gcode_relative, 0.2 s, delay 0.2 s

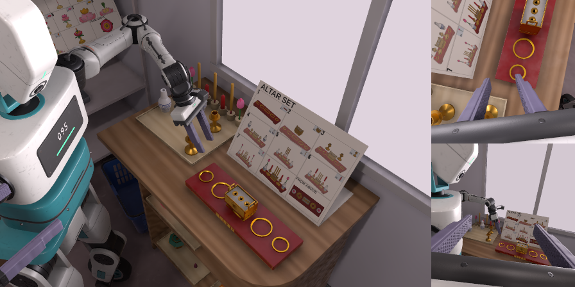R 221 -259 480, 37 93 -7, 93 -38 -4, 128. L 438 277 150, 36 -10 -93, -29 -96 0, 51. Camera 629 -614 1089, -12 68 -72, 98 18 0

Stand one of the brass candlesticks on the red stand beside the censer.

T2 G91 G1 X-26.7 Y29.1 Z-7.2 A-0.1 B-0.1 C4.2 S50.7
